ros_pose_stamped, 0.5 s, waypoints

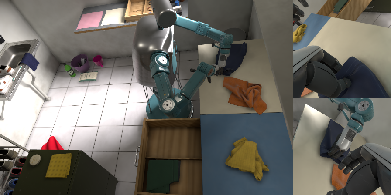R 408 -247 961, 1 0 -100, 54 84 0, 51, tips 15 14 125, 21 79 125, 4 80 125. L 474 -88 837, 1 5 -100, 21 98 5, 0, tips 18 -43 122, 21 -57 125, 5 -54 125. Base. Camera 355 -1178 2121, -25 55 -79, 97 10 -24
right_pose: {position: {x: 0.4076, y: -0.2466, z: 0.9613}, orientation: {x: 0.283, y: 0.959, z: 0.001, w: 0.003}}
right_gripper: {position: 0.0507}
right_thumb: {thumb_x: 0.0152, thumb_y: 0.0139, thumb_z: 0.1246}
right_index: {index_x: 0.0213, index_y: 0.0794, index_z: 0.1255}
right_middle: {middle_x: 0.0037, middle_y: 0.0797, middle_z: 0.1254}
left_pose: {position: {x: 0.4735, y: -0.0877, z: 0.8369}, orientation: {x: 0.107, y: 0.994, z: 0.026, w: 0.004}}
left_gripper: {position: 0.0000}
left_thumb: {thumb_x: 0.0176, thumb_y: -0.0430, thumb_z: 0.1219}
left_index: {index_x: 0.0215, index_y: -0.0570, index_z: 0.1252}
left_middle: {middle_x: 0.0052, middle_y: -0.0543, middle_z: 0.1245}
base: {forward: 0.0000, left: 0.0000, turn_left: 0.000}

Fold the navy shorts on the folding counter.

right_pose: {position: {x: 0.4079, y: -0.2465, z: 0.9612}, orientation: {x: 0.283, y: 0.959, z: 0.001, w: 0.003}}
right_gripper: {position: 0.0506}
right_thumb: {thumb_x: 0.0149, thumb_y: 0.0144, thumb_z: 0.1246}
right_index: {index_x: 0.0213, index_y: 0.0790, index_z: 0.1255}
left_pose: {position: {x: 0.4739, y: -0.0853, z: 0.8551}, orientation: {x: 0.104, y: 0.994, z: 0.017, w: 0.001}}
left_thumb: {thumb_x: 0.0205, thumb_y: -0.0769, thumb_z: 0.1022}
left_index: {index_x: 0.0192, index_y: -0.0304, index_z: 0.1120}
left_middle: {middle_x: 0.0052, middle_y: -0.0424, middle_z: 0.1183}
